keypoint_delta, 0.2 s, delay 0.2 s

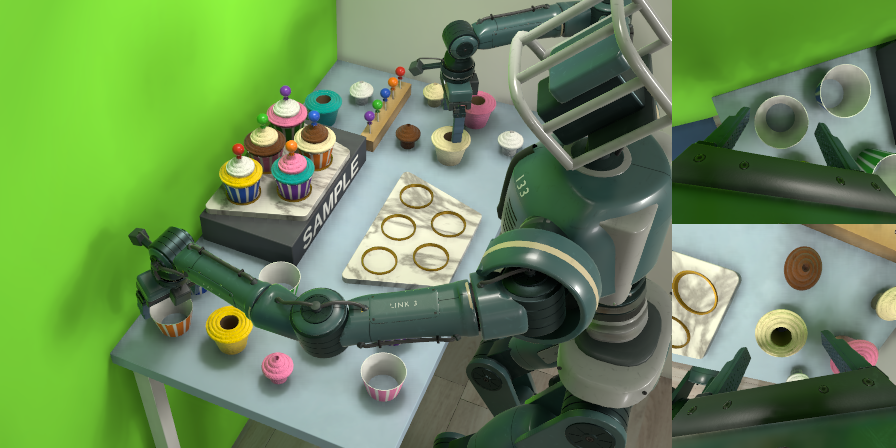R 230 1275 1546, 0 100 1, -9 -1 100, 99. L -326 1307 1082, -19 94 28, 82 0 57, 91. Base. Camera 1381, -1 72 70, 100 2 0

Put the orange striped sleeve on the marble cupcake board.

R500500500 L500527501500500499500499499 B500500500
